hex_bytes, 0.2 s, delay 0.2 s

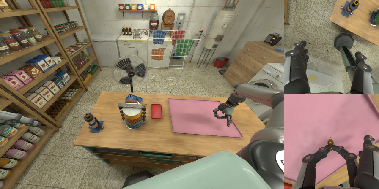R 629 689 425, 1 100 0, 66 -1 -75, 0, tips 0 -10 144, 23 88 140, 0 6 146, -23 85 142. L -450 309 141, 0 100 0, 96 0 28, 126, tips 0 76 145, 23 -74 147, 0 -74 147, -23 -74 147. Base. Head -16 45. Camera 756, 0 71 70, 100 0 0

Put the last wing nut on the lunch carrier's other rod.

6696B46EC7EF7F587BFFF8008407DA8007D781D8007A67B480080E8017FB8007FE800800800000800800800800800800800800800800800800800800800800800
